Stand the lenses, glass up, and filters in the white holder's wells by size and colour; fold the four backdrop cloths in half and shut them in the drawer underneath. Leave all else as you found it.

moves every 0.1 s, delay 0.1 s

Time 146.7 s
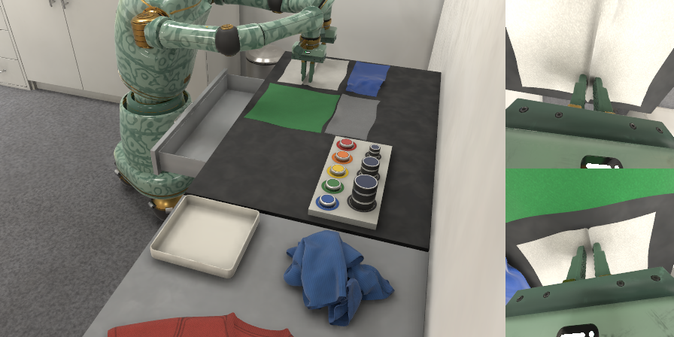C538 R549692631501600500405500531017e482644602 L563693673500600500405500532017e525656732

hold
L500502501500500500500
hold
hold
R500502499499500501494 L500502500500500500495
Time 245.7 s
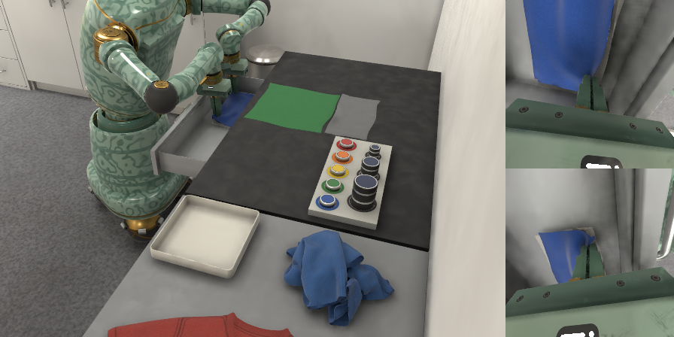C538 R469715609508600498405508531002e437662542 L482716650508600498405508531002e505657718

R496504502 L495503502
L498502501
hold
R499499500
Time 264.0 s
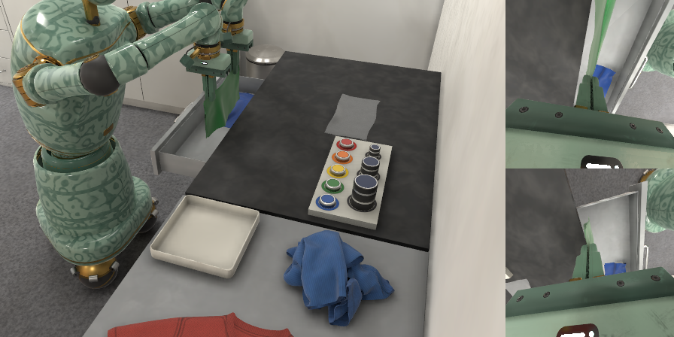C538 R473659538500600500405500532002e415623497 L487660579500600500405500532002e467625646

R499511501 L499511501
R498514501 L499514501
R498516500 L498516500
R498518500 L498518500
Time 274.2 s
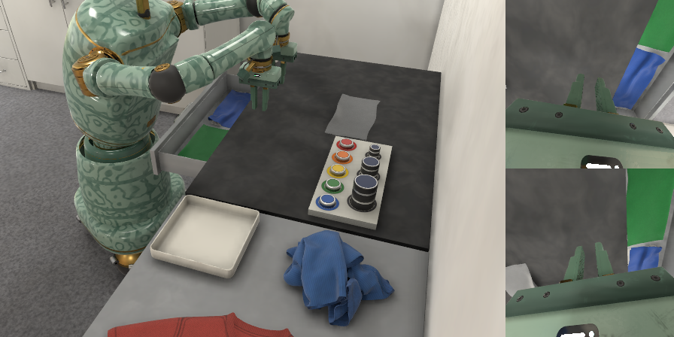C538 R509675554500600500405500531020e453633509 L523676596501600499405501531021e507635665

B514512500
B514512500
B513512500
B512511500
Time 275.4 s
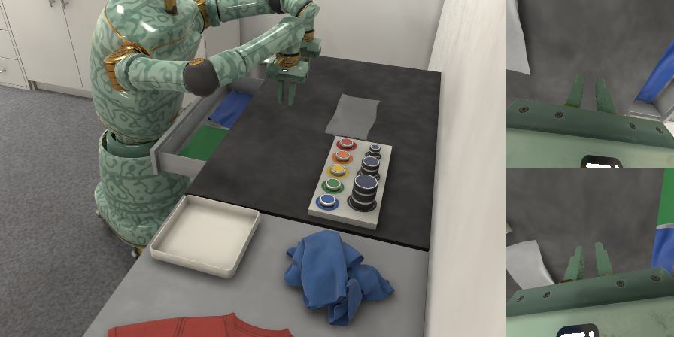C538 R527675562500600500405500531020e471633516 L541676604500600499405501531021e524635673

B505505500
B505504500
B504503500
hold
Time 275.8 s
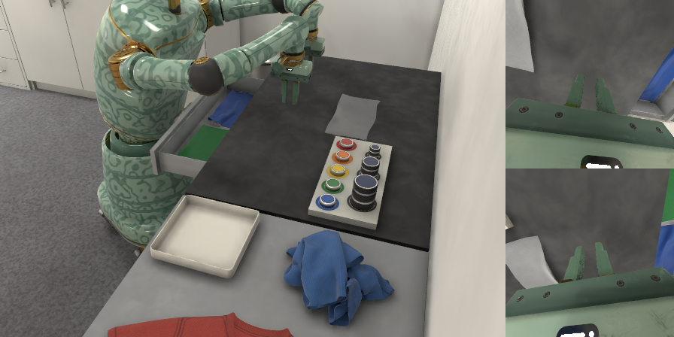C538 R529675563500600500405500531020e474633517 L544676605501600499405501531021e527635674

hold
hold
hold
hold
R502500500499500498500 L502500500499500498500
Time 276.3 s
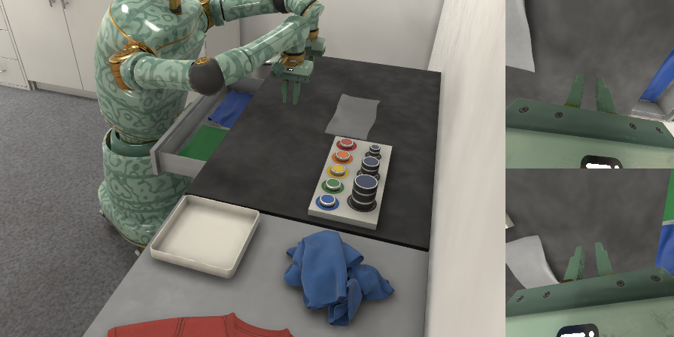C538 R530675563500600500405500531020e474633518 L544676605501600499405501531021e528635674

R505501500499500496500 L504501499499500496500
R508503500498500494500 L507503498498500494500
R510504499497500492500 L510504497497500492500
R512504500497500490500 L512504497497500491500
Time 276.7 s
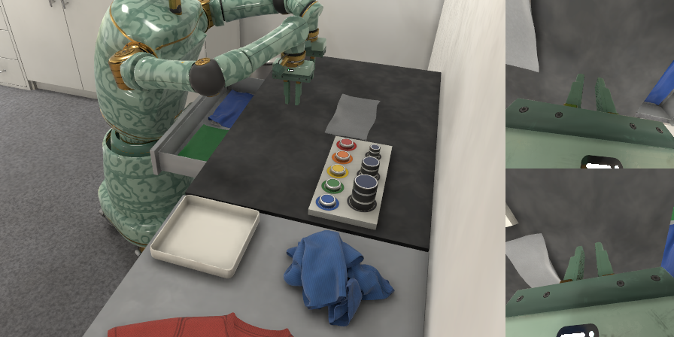C538 R533676563507600498405507531020e474634517 L546677604507600497405508531021e528638675

R514504499497500489500 L513504497497500490500
R514504499496500489500 L514504496496500489500
R514504500496500489500 L514504496496500489500
R514504500496500489500 L513504497496500489500
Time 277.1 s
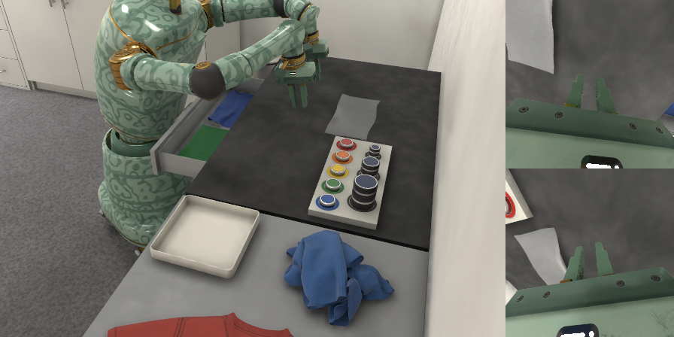C538 R538678563521598494407522531020e474636517 L552679603521598493407522530021e529641676

R514504499496500489500 L513504497496500489500
R514504499497500489500 L514505497497500489500
R514504499497499489500 L514504496497500489500
R514504499496499489500 L513504496496500489500
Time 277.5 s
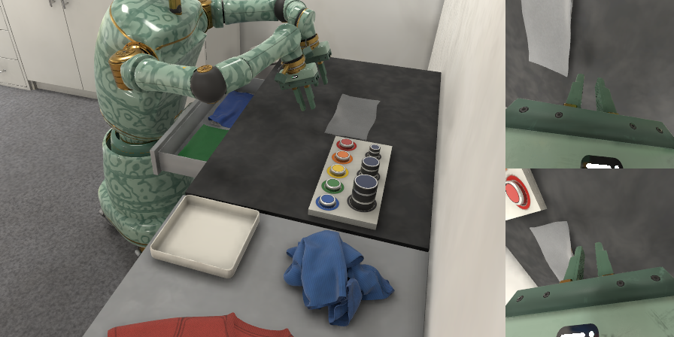C538 R545680562536592488412538529020e475638517 L558681602536592488412538529021e529646678

R513504500496500489500 L513504497496501489500
R513503500496500489500 L513503497496501489500
R514503499496500489503 L513503496496500489500
R513504499497500490500e501500501 L513504497497500490500
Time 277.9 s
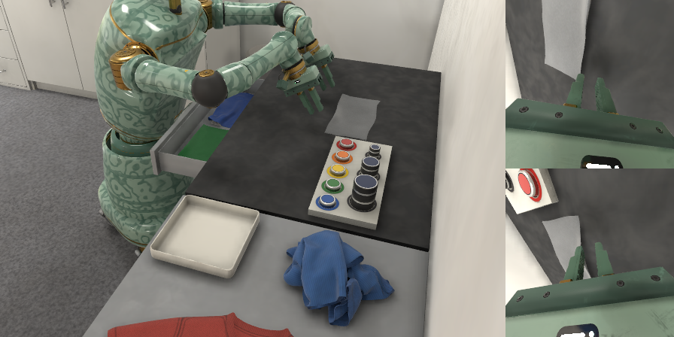C538 R552682562553583483421555526020e475642517 L565683600553583482421555526021e529652680

R512505499497500491500e501496502 L512505497497500491500
R511506498e502500503 L511507497
R510508497e502506502 L510509497499500498500
R509509497500500499500e502504502 L508508497
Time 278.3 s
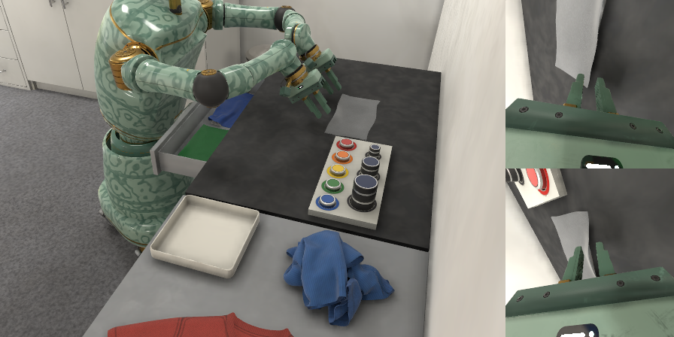C538 R557685561561577480427564524023e476642518 L571686598561577480427564524021e529656680

R506507498e501501501 L506507497
R502502499e500500500
Re500499500
hold
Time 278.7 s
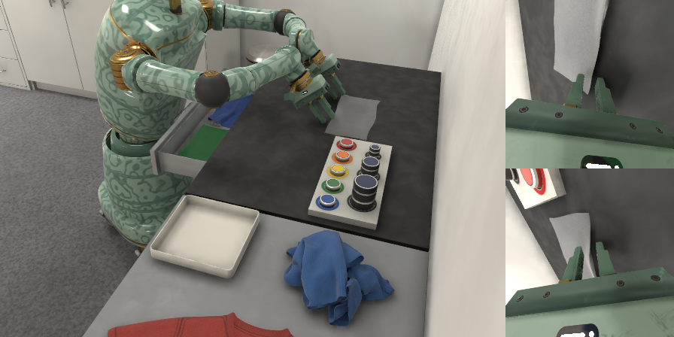C538 R560688560561576480427564524023e477642518 L573689597561577480427564524021e529658679

L500499501
R500499500
R502501500501500503500 L501500499501500503500
R504502501502500506500 L502502498502500505500
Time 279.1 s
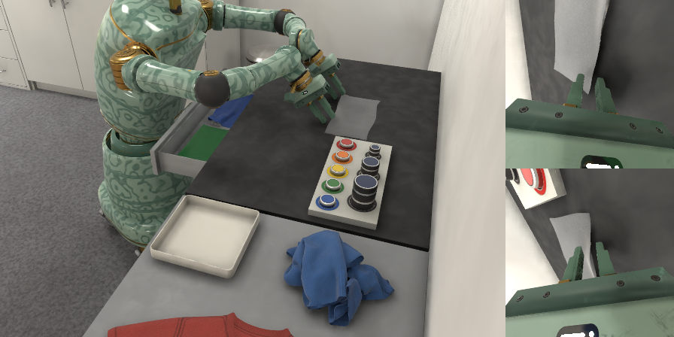C538 R560688560560578480426563524023e477642519 L574689597560578480426563524021e529657678

R504502501502500505500 L502502498502500505500
R503501500501500504500 L502501498501500504500
R503501500 L503501498501500503500
R504501499 L503501499
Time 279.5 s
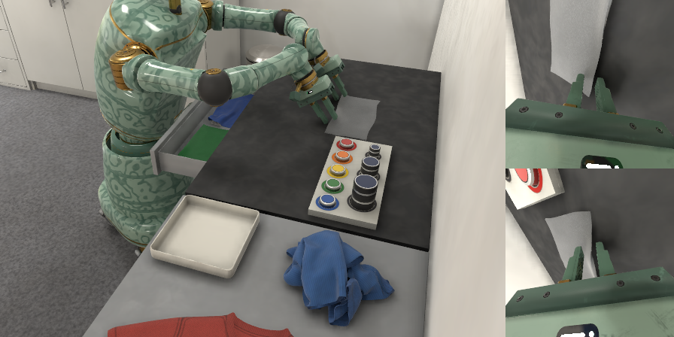C538 R562689560555582482422558525023e479642521 L575690596554582482422557526021e529657676

R504501499500500500500 L503500499
R504501498 L503500499
L502500499
hold
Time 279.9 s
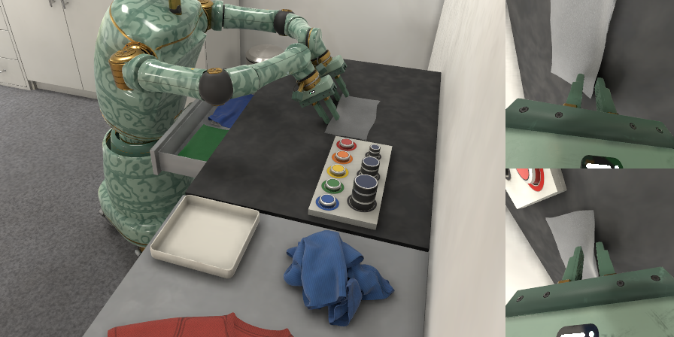C538 R563689560554582482422557525023e479642522 L576690596554582482422557526021e529657675

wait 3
R502500499500500499500 L501500499499500499500
R503500499499500498500 L503499499499500498500
R503499499499500496500 L503498499499500496500
R503498499499500495500 L503497499499500495500
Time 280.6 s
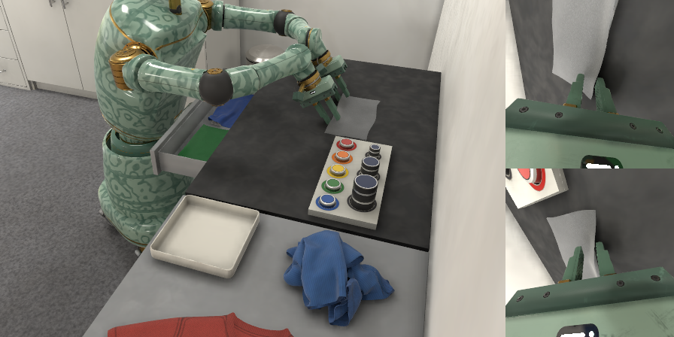C538 R564689560555581482423558525023e479642522 L577690596555581482423558525021e529657675

R503497499498500495500 L502496499498500495500
R503497499498500494500 L502497499497500494500
R502497500498500494500 L502498499498500494500
R501498499498500495500e499497499 L502498499499500495500
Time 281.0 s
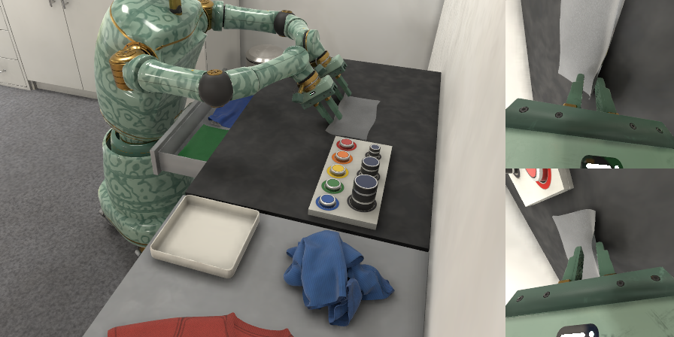C538 R566688559562576480428565524023e478643521 L578689595562575479428566523021e529658676

R501498499499500497500 L501499500
hold
hold
hold
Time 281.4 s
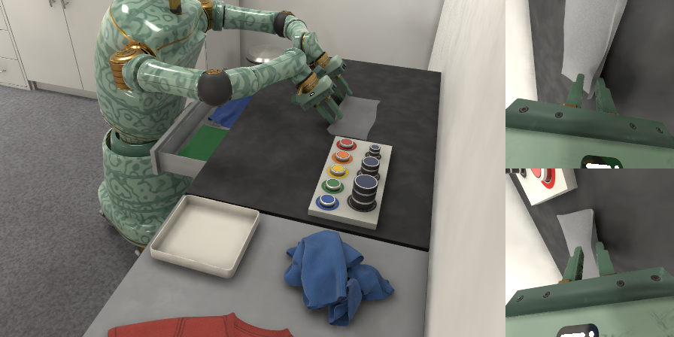C538 R566688559565573479431568523023e478642520 L579689595565573479431568523021e529659677

R500500500502500505500 L500500500502500505500
R500501500504500511500 L501501500504500511500
R500502499504500514500 L501501500504500514500
R500502499504500515496 L500501500505500515500
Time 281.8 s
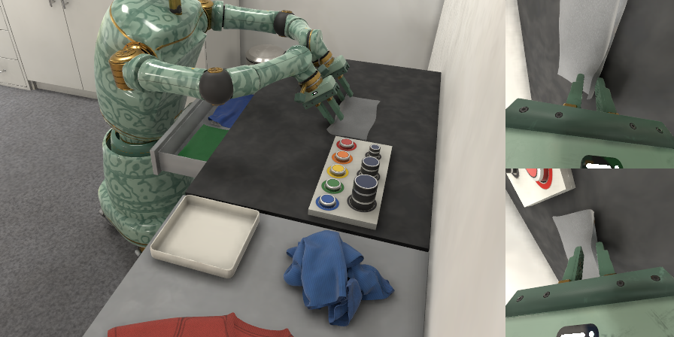C538 R566688559554582482422557525023e480641523 L579689595554582482422557526021e529656673

R500502500505500515500 L500502500505499515500
R500502500505501515495 L499502500505499515495
R499502500505501513500 L498502500504500513500
R498501501504500510497 L498501501503500510496
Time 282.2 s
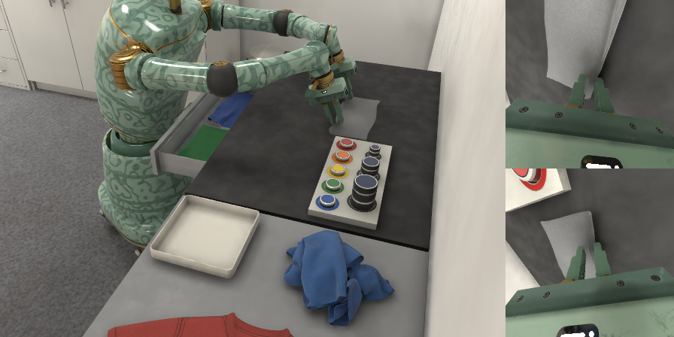C538 R566690559534593489412536529016e483640531 L579691595534593489411536529016e528653664

R498501501502500507500 L498500501502500507500
R498500501501500504500 L498500501502500503500
R498500500 L499500501501500501500
hold
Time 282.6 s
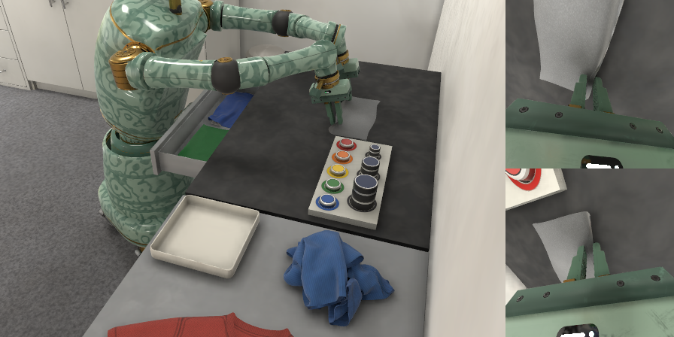C538 R566690559528596491409529530013e485640534 L578691595528596491409529530013e528652662

hold
hold
R499499500500500500487 L499499500500500500487
R498500501 L498499500
L498500501
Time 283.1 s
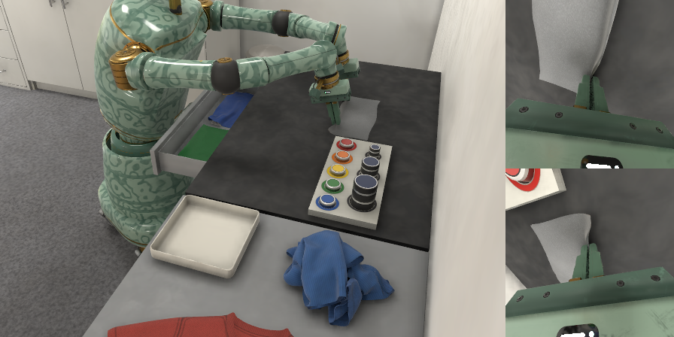C538 R566690559528596491409529530002e485640533 L578691595527596491409529530002e528652661

L498500501
R499500500
R499499500
R499498500 L499498500
R499495500 L499495500
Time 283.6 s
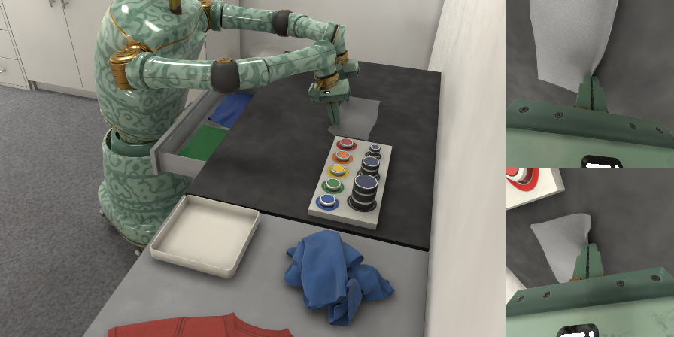C538 R565690559528596491409529530002e485640533 L578691595527596491409529530002e528652662

R499491500 L499491500
R499490500 L499490501
R499493501 L499493501
hold
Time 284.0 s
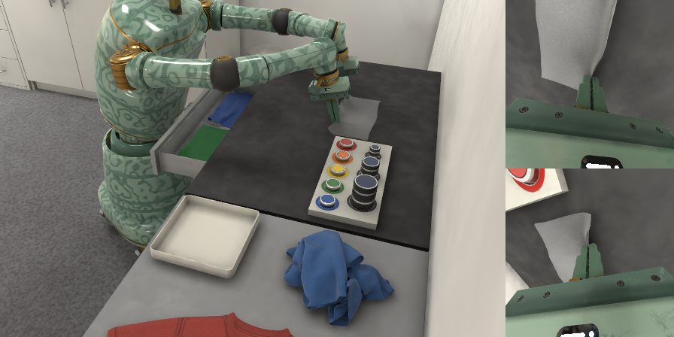C538 R565687559528596491409529530002e484638533 L578688595527596491409529530002e528650662

L500499500
hold
hold
R499492500 L499492500
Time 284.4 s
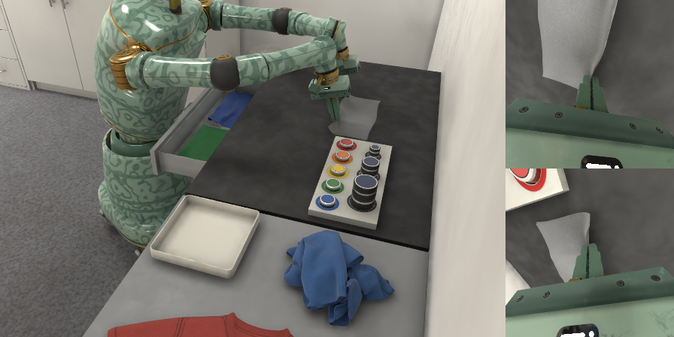C538 R565687559528596491409529530002e484638533 L578688595527596491409529530002e528650662

R499485500500500501500 L499485501501500501500
R498479500501500502500 L498479501501500502500
R498477501501500503500 L497477501501500503500
R497475501501500503500 L497475501501500503500
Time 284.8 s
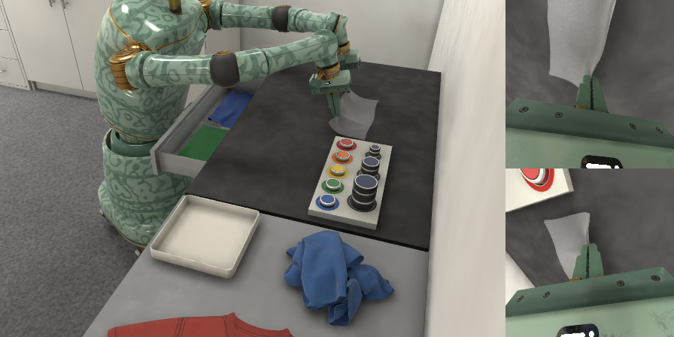C538 R565682559526596492409528530002e484635535 L578683595526596491409527530002e527647660

R496475501500500503500 L496476502501500503500
R495476502501500503500 L494476502501500502500
R494476502501501503500 L493476502501500502500
R492477502501500503500 L492477503501500503500
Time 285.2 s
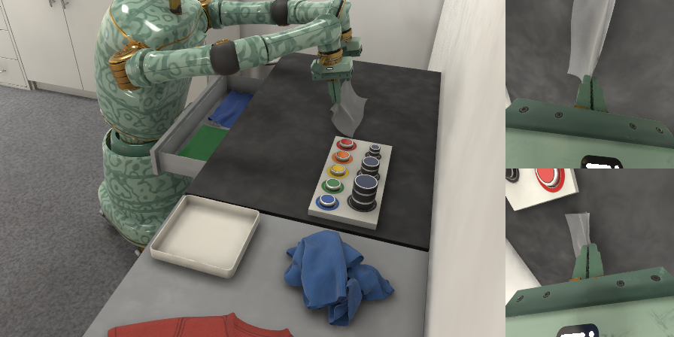C538 R563670560521598493407522530002e484628540 L576671596522597493408523531002e526639657

R490478503501500503500 L491478504501500504500
R488480504501500504500 L488480504502499504500
R485483505501500504500 L485483505502500504500
R481487506502500505500 L481487507502500505500
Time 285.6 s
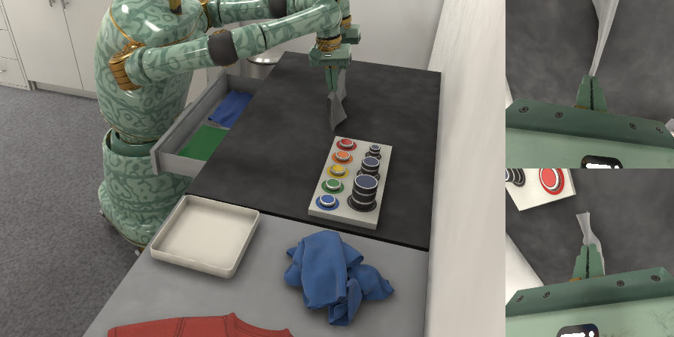C538 R559661561516599495406517530002e483622541 L571662597516599495406517531002e525633657

R479490507502500506500 L478490508502500507500
R477492508502500507500 L477492508502500507500
R476494509502500507500 L476494509502500507500
R475495509502500505500 L476496509502500505500
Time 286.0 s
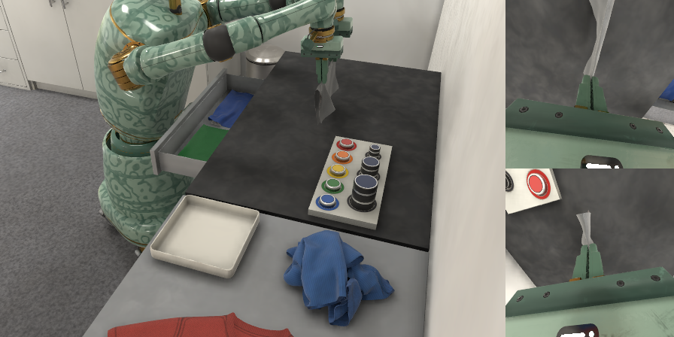C538 R551658564509600497405509531002e481619539 L563659600509600497405509531002e525630660

R476497509502501504500 L476497508502500504500
R477498507 L477498508
R479499507501500502500 L479500508501500503500
R482499507 L482500507
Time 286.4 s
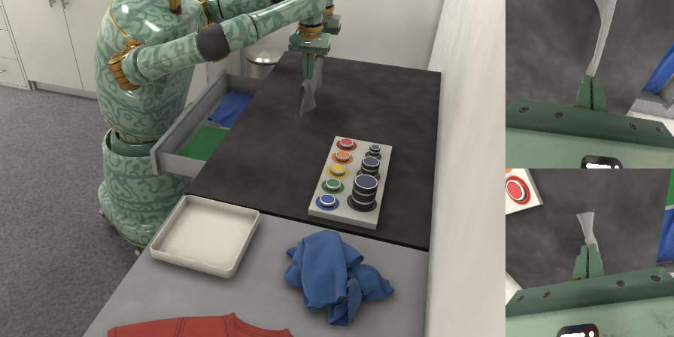C538 R540657568503600499405503531002e476617532 L552657604503600499405503531002e525626668

R485499505500500502500 L485500505500500502500
R489499504500500502500 L488500504500500502500
R492499503 L492499503
R496500502501500501500 L496499502
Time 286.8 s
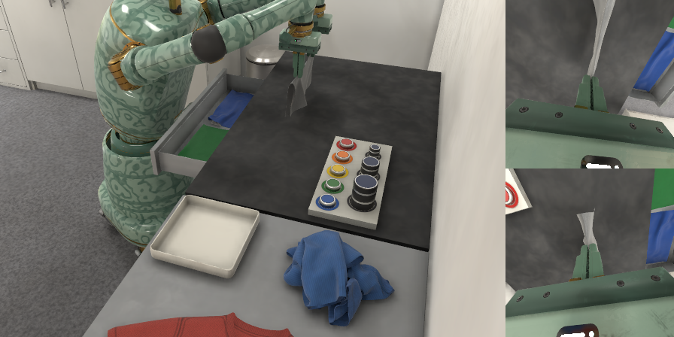C538 R534656570501600499405501531002e475616529 L547658606501600499405501531002e525625672

hold
hold
R499499500 L499499500
hold
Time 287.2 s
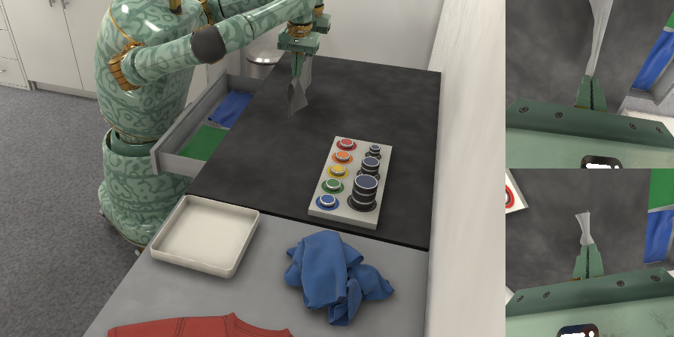C538 R533657570500600500405500531002e475617529 L546657606500600499405500531002e525625672

hold
hold
hold
hold
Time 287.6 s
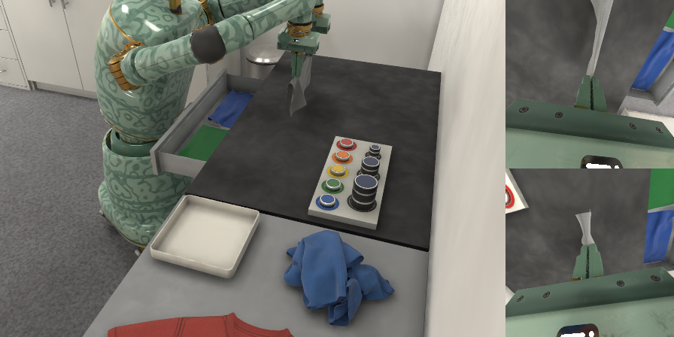C538 R533656570500600500405500531002e475617529 L546657606500600499405500531002e525625672

B496497500
B489490500
L497498500501500500500 B481483500
L497498499 B472475502
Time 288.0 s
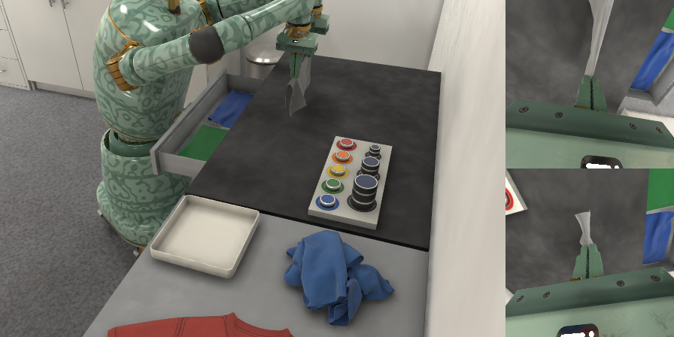C538 R531657569500600500405500531002e472617528 L544658605500600499405500532002e523625671

B465469501
B460464501
B456462500
B454461501
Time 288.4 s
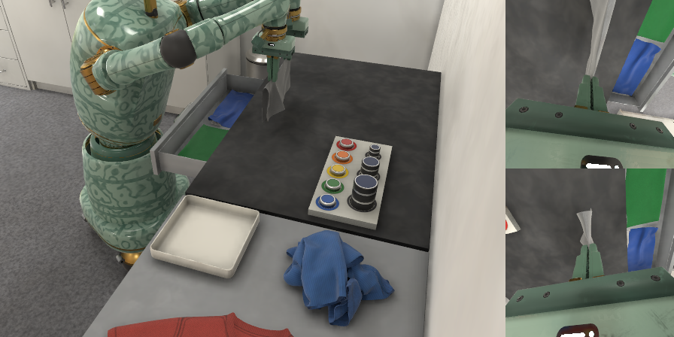C538 R513656562500600500405500531002e455616521 L525657598500600500405500531002e504625663

B455461501
B457463500
B462467500
B468472500
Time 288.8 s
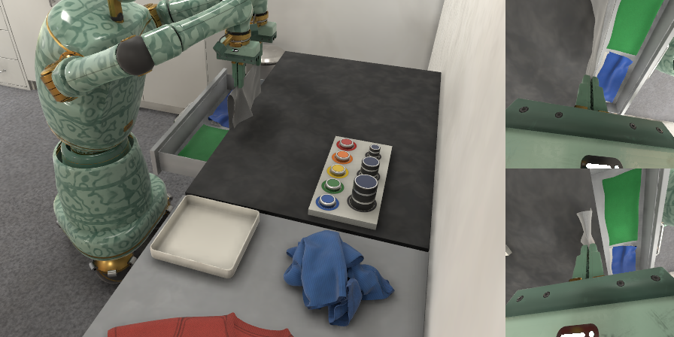C538 R486656551500600500405500531002e426617509 L499657587500600500405500531002e476625651

B475478500
B484486500
B492494500
hold
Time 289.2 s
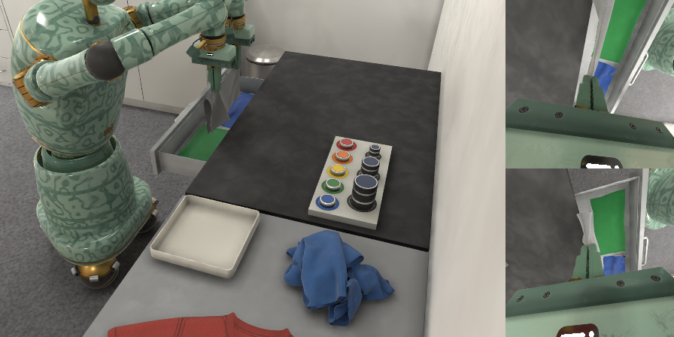C538 R475656546500600500405500531002e417617505 L487657582500600500405500531002e466625647

hold
hold
hold
hold
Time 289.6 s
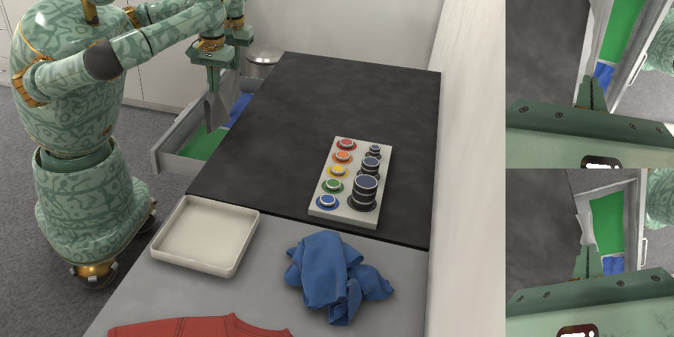C538 R475656546500600500405500531002e417617505 L487657582500600500405500531002e466625647

hold
hold
hold
hold
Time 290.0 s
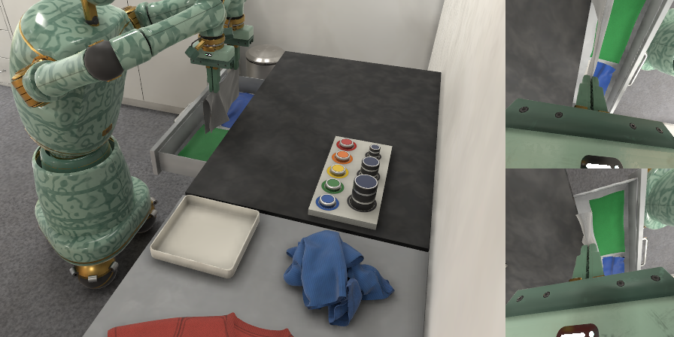C538 R475656546500600500405500531002e417617505 L487658582500600500405500531002e466625647

hold
hold
hold
hold
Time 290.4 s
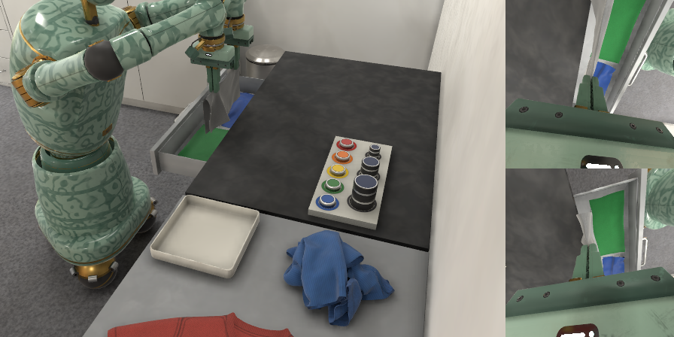C538 R475656546500600500405500531002e417617505 L487658582500600500405500531002e466625648

hold
hold
hold
R498502500 L498502500
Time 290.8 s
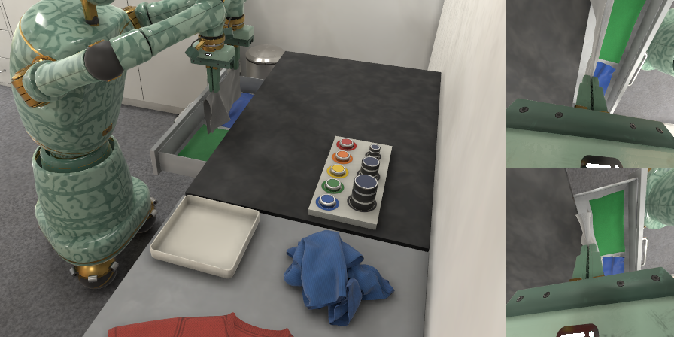C538 R475656546500600500405500531002e417617505 L487658582500600500405500531002e466625648

R497506499 L497506499
R497510499 L496510499
R496512498 L496513499
R495515498 L495516498
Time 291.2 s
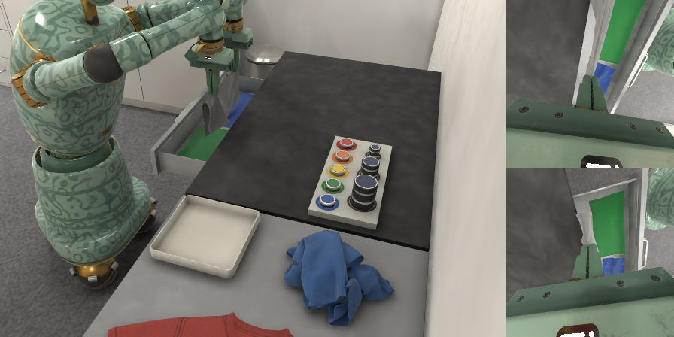C538 R474659546500600500405500531002e417618503 L486660582500600500405500531002e467627648

R495517498 L495517498
R497518499 L497518499
R498518499 L498518499
R499518499 L499518499
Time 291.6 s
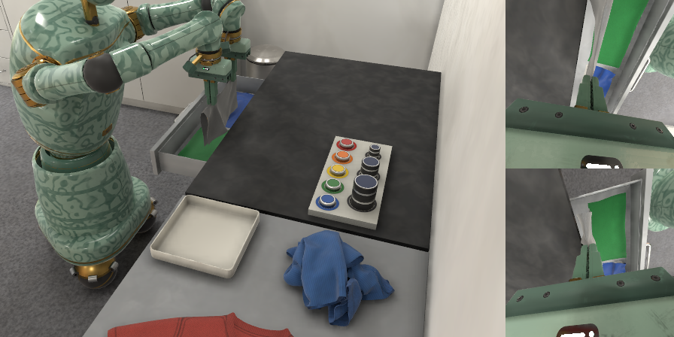C538 R473667545500600500405500531002e417623500 L485668581500600500405500531002e468632649

R499518499 L499518499
R499518500 L499518500
R499519500 L499519500
R499519500 L500519499
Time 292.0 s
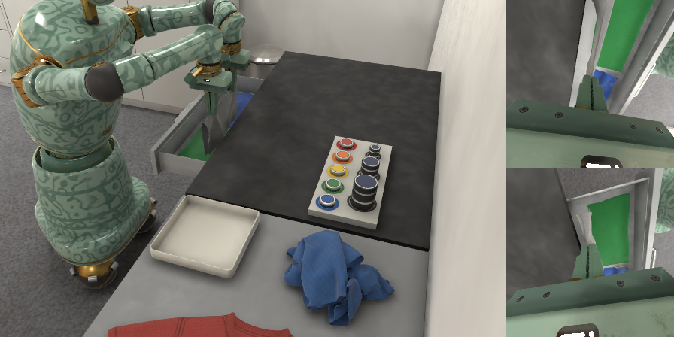C538 R473675544500600500405500531002e417627498 L485676581500600500405500531002e469638649

R500518499 L500518499
R499518499 L499518500
R498518500 L498518500
R496517502 L496517501499500500500e501517503
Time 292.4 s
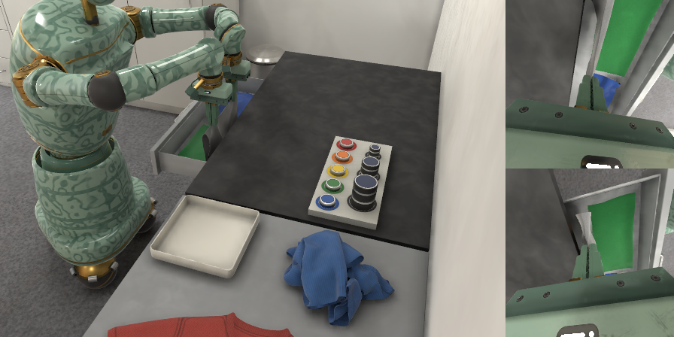C538 R473685544500600500405500531002e418634496 L485686580500600500405500531002e470645650

R493516503 L493516503
R489513504500500499500 L489513504
R486512504 L486512504500500499500
R485511505500500499500 L485512505
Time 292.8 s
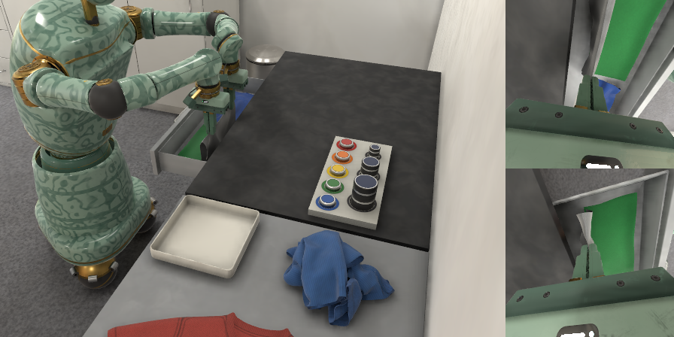C538 R470691545501600500405501531002e418637494 L482692581500600500405500531002e470650652

R486512505 L486512505
R486512505 L486512505500500500500
R486512505500500500500 L486512505500500499500
R486513505499500499500 L487512505
